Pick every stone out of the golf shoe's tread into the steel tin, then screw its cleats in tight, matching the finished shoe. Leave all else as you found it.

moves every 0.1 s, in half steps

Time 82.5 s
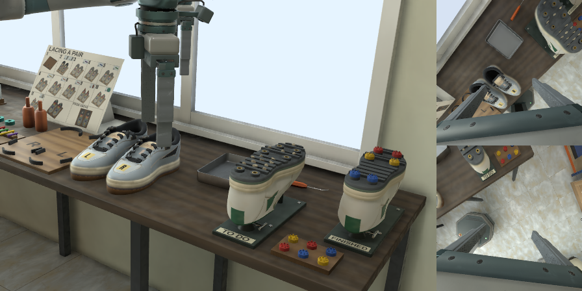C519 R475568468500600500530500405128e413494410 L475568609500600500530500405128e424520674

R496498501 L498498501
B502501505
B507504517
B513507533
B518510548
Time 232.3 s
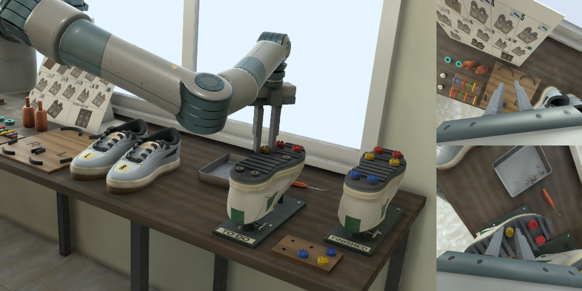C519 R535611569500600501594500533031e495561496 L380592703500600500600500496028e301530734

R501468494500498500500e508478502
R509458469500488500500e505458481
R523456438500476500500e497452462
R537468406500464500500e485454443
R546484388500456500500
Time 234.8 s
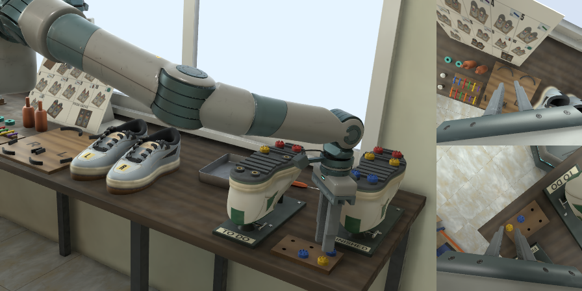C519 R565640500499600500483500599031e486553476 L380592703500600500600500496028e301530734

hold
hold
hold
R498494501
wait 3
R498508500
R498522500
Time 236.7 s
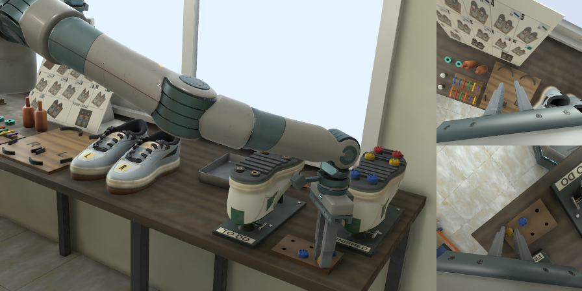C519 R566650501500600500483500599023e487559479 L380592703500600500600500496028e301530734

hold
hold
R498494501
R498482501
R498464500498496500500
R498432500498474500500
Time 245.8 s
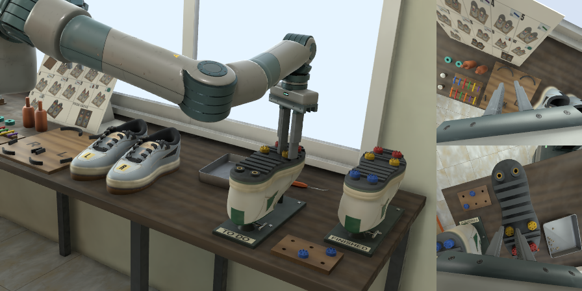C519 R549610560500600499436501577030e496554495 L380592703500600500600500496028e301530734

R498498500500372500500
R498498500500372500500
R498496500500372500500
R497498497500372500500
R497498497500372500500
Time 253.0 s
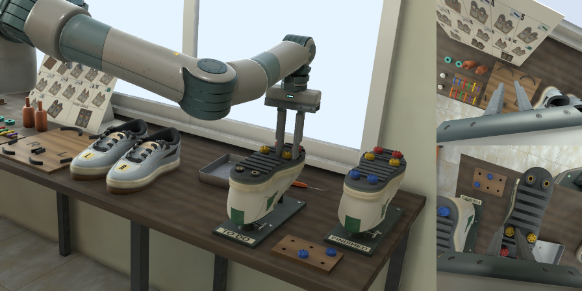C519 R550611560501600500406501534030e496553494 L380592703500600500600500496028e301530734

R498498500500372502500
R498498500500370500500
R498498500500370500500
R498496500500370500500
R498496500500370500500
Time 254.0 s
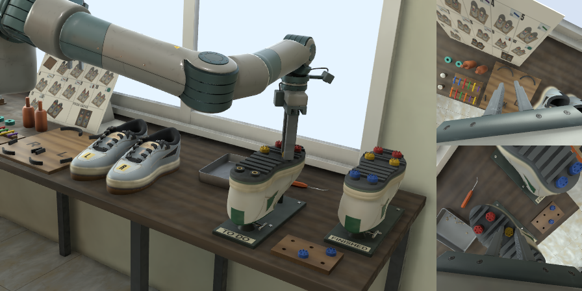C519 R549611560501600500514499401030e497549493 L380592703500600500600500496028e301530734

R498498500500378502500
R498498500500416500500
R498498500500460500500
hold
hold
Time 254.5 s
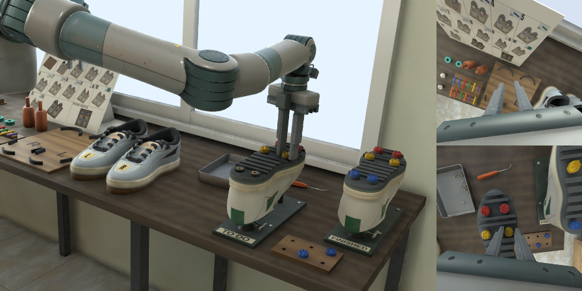C519 R549611560500600500565499424030e497549493 L380592703500600500600500496028e301530734

hold
R498498500500546500470
R498498500500592500500
R499498498500622498500
R499500498500628498500
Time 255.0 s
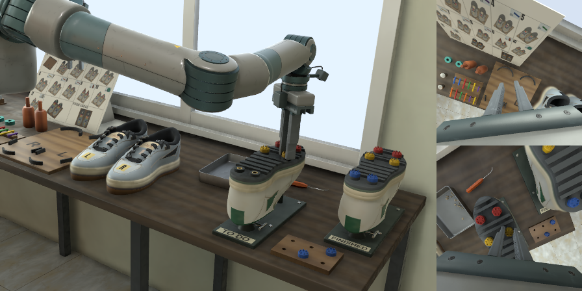C519 R549611560500600500526500403023e497549493 L380592703500600500600500496028e301530734

R499500498500630498500
R499500498500630500500
R498500500500630500500
R498498500500630500500
R498500500500630498500
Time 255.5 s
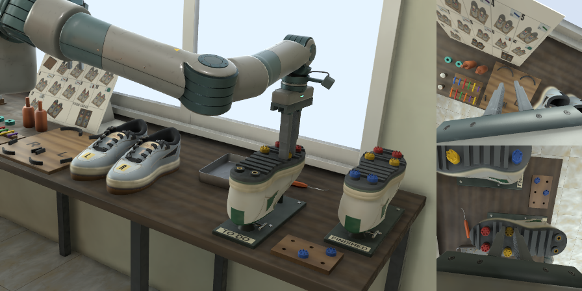C519 R549611560500600499439500421023e497551494 L380592703500600500600500496028e301530734

R498500500500630498500
R498500500500630498500
R500500500500630498500
R500500500500628498500
R500500500500630498500
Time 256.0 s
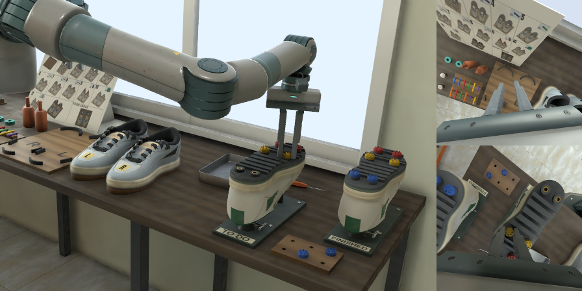C519 R549611560499600499402500521023e497553494 L380592703500600500600500496028e301530734

R500500500501630496500
R500500500501630496500
R500500500500630498500
R500500498500630498500
R500500498499630498500
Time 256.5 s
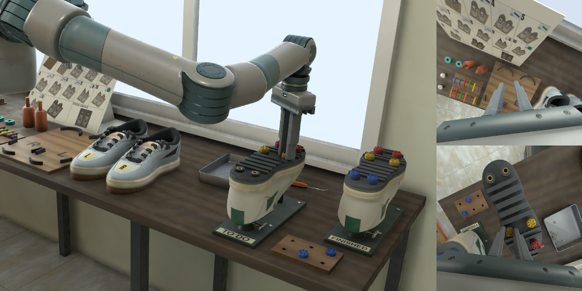C519 R549611560500600500468500595023e496556495 L380592703500600500600500496028e301530734

R500500498499624498500
R500500498500600498500
R500500498500572500500
R500500498500552500500
R498498500500496500500
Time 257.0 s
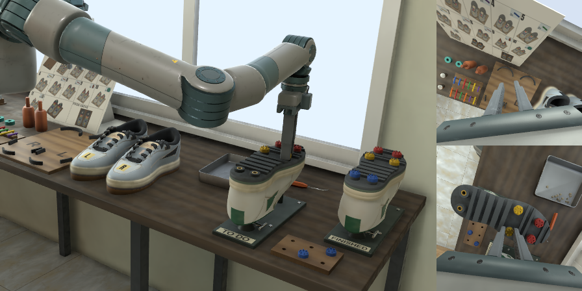C519 R549611560500600500538500593023e496558495 L380592703500600499600500496028e301530734

hold
hold
hold
hold
R499498498500528500500
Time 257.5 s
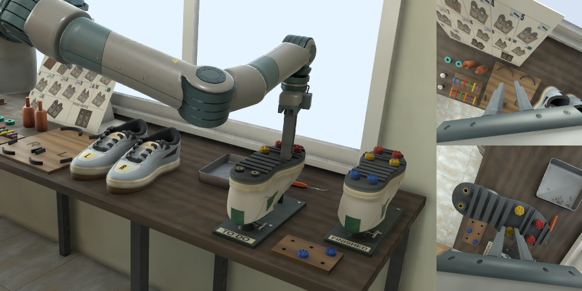C519 R549611560500600500530500595023e496557495 L380592703500600500600500496028e301530734

R500498498500558500500
R500498498500578500500
R500498498500584500500
R500498498500584500500
R500498498500580500500
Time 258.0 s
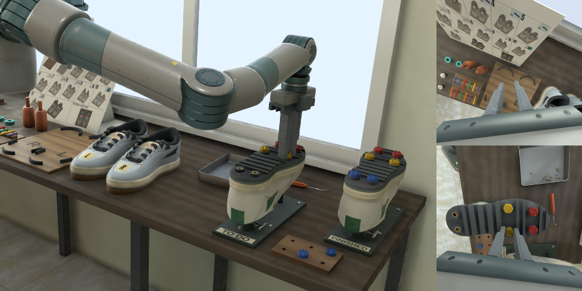C519 R549611560500600500574500567023e496559496 L380592703500600499600500496028e301530734

R499498498500556500500
R498498500500530500500
hold
hold
hold
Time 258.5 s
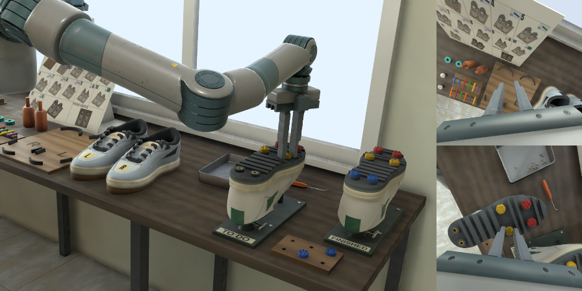C519 R549611559500600500588500547023e495559496 L380592703500600500600500496028e301530734

R498500501500502500510
R498500501500502500508
hold
hold
R498490500
R498474500
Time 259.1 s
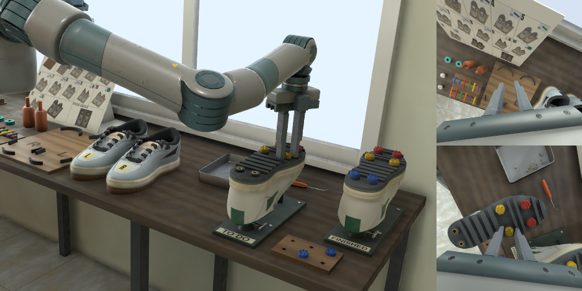C519 R549611560500600500589500546031e496559496 L380592703500600500600500496028e301530734

R501460480500488500500
R502454447500470500500
R506464409500450500500
R510480383500434498500
R513502369500422500500
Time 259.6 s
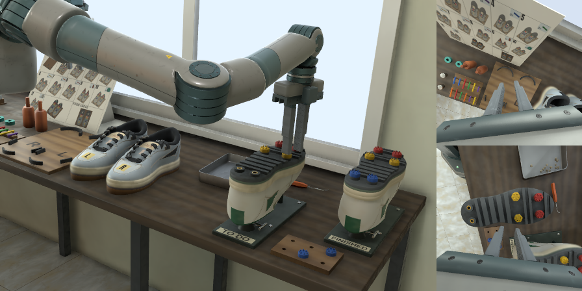C519 R551603549500600500577500564031e493553486 L380592703500600499600500496028e301530734

R514518366500414500500
R513536369500408500500
R511554379500404498500
R509574393500402498500
R509592410500402498500
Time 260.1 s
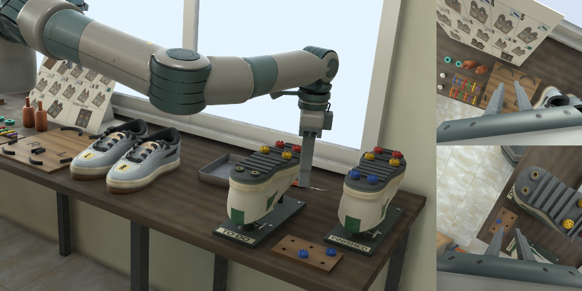C519 R554613518500600500510500600031e484545470 L380592703500600499600500496028e301530734

R506606432500406500500
R503614453498416500500
R500604473499432498500
R499578487499454498500
R499544494500472498500
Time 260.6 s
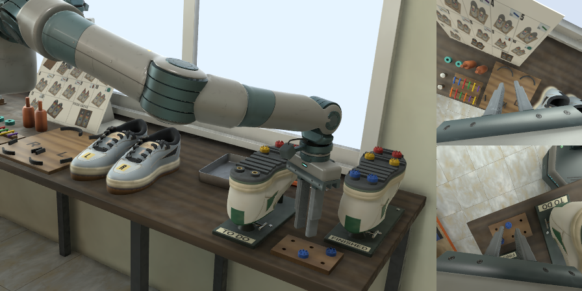C519 R555637507500600500451500587031e482550469 L380592703500600500600500496028e301530734

R498518500
hold
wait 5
R498496501
hold
hold
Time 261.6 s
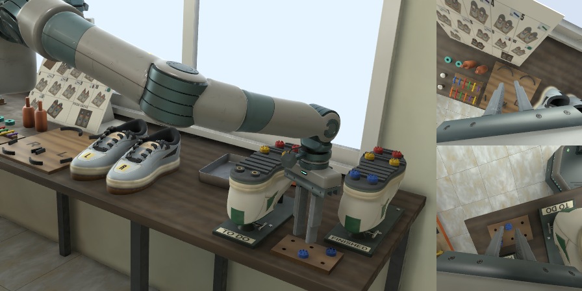C519 R555639508500600500447500585031e482551469 L380592703500600500600500496028e301530734

hold
R498508500
R498520500
R498538500
R500546500
R500546500
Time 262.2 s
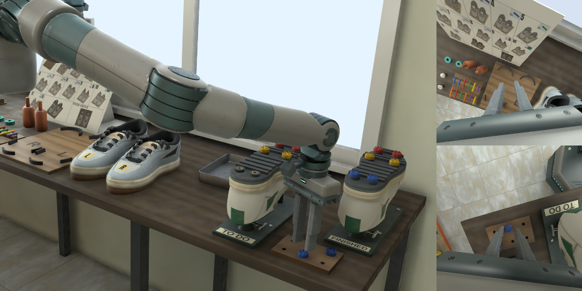C519 R556645508500600500447500585031e482554471 L380592703500600500600500496028e301530734

R500536500
R498518500
R496506499
hold
hold
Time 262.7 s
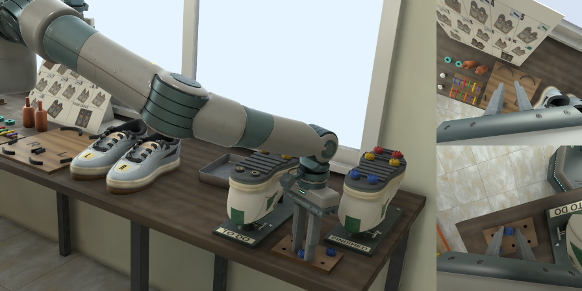C519 R556650508500600500447500585031e482556472 L380592703500600500600500496028e301530734

hold
R498496500500500500469
hold
hold
hold
R498496500
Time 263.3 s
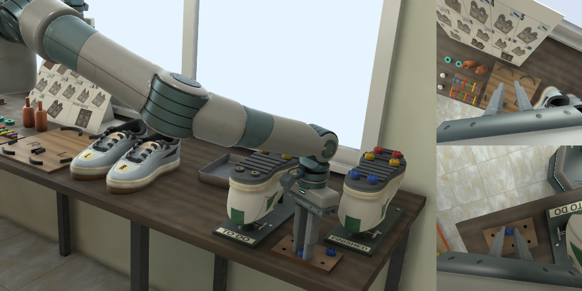C519 R556650508500600500447500585023e482556472 L380592703500600500600500496028e301530734

R498484500
R498468500500496500500
R498436501500478500500
R498408500500456502500
R498386500500430502500
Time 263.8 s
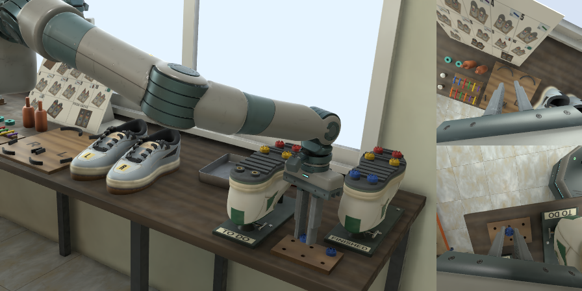C519 R556638508500600500432500574023e482552470 L380592703500600500600500496028e301530734

R498376500500412502500
R495374503500400500500
R490376506500394500500
R483386512500390502500
R475398519500388502500
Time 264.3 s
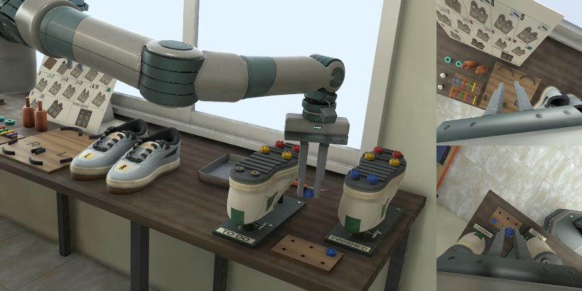C519 R554611509500600500400500502023e481541466 L380592703500600500600500496028e301530734

R467414525500386502500
R458428529500386500500
R452440536501386502500
R445450540501386502500
R440462545501384502500
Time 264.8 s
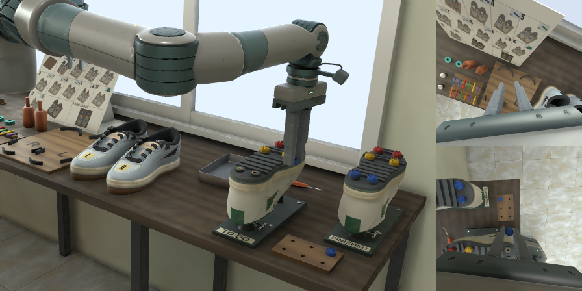C519 R545597517500600500437500422023e479535463 L380592703500600500600500496028e301530734

R437472549500384500500
R432482552500386500500
R427488554500386502500
R424494558501386502500
R424498558501386502500
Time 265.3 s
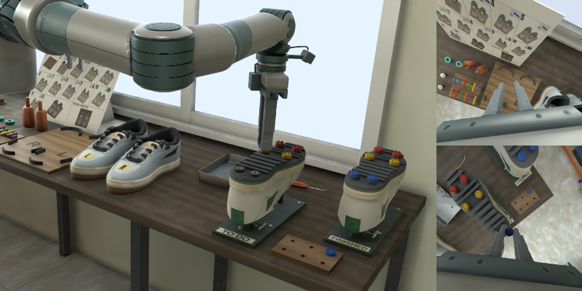C519 R529594529500600499523499403023e478533462 L380592703500600500600500496028e301530734

R429506555501392502500
R437512547500402502500
R455518532500424502500
R473520518501448502500
R488514507502472500500
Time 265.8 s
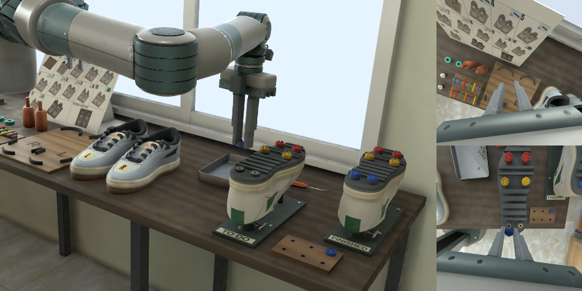C519 R519597537499600500576500435023e479535463 L380592703500600500600500496028e301530734

hold
hold
hold
R497510497500500500500
R497526497500498500500
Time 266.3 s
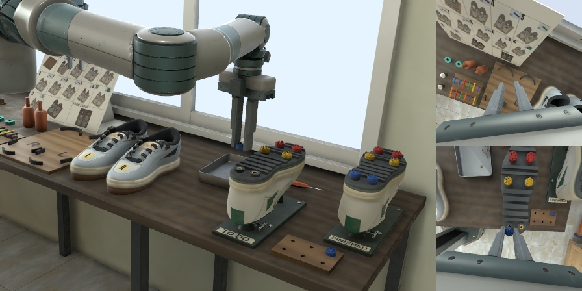C519 R518599538500600500578500437023e479535463 L380592703500600500600500496028e301530734

R497546497500496500500
R497556497500494500500
R499550498
R499534498500506498500
R499516498500546498500
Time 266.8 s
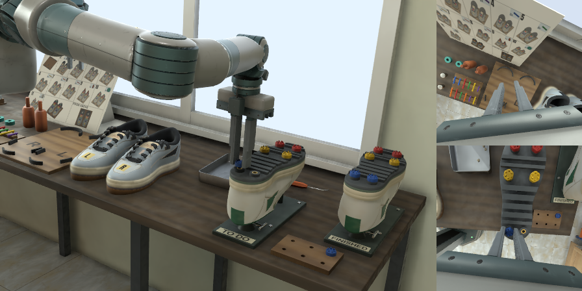C519 R518609537499600500579500438023e478537462 L380592703500600500600500496028e301530734

R497504497500590498500
R499500498500618500500
R498500500500628500500
R498500500500630500500
R496500499500632500500
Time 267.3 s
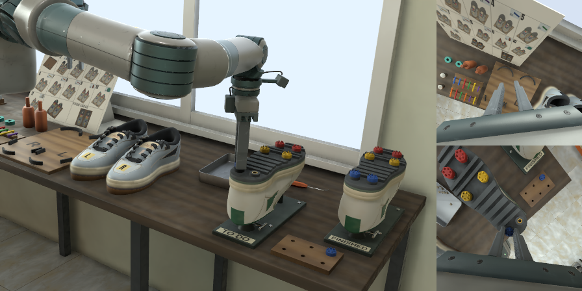C519 R518609537500600500496500400023e478537462 L380592703500600500600500496028e301530734

R496500499500632500500
R496500499500632500500
R496500499500630500500
R496500499500630500500
R496500499500630500500
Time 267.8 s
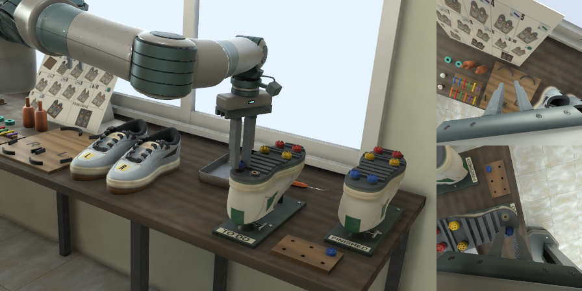C519 R518610537500600500417500444023e478537462 L380592703500600500600500496028e301530734

R498500500500630500500
R498500500500630500500
R498500500500630500500
R498500500500632500500
R498500500500632500500
